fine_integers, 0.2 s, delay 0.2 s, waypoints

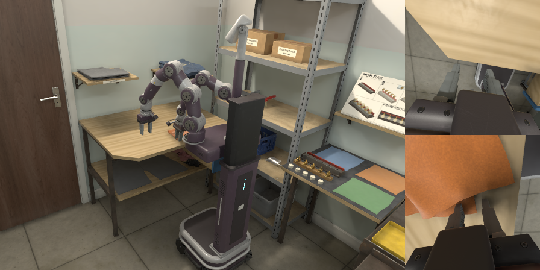R 412 53 817, 12 0 -99, -99 -4 -12, 34. L 371 331 950, 5 0 -100, 0 -100 0, 45. Base. Camera -1127 1117 1744, 69 -58 -43, -62 -78 6
41152,5294,81735,-22073,21148,-1320,3398,37091,33050,95006,31392,62,862,4482,0,0,0

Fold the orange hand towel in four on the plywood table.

41640,5285,81187,-21914,21023,-1532,2213,37082,33046,95003,31388,62,861,4482,-22,-3,1
